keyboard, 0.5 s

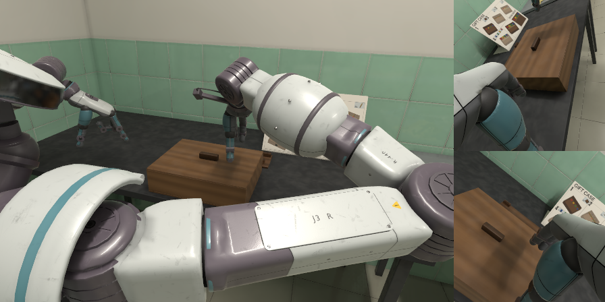R 31 349 768, 0 100 1, 18 -1 98, 119, tips 21 -13 152, 30 129 154, 6 130 155. L -403 377 854, 0 100 0, -92 0 -39, 84, tips 21 14 152, 21 -127 154, 9 -54 93. Base. Camera 1334, 1 43 90, 100 -3 0

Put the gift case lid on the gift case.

R> d39 r4 s50 q3
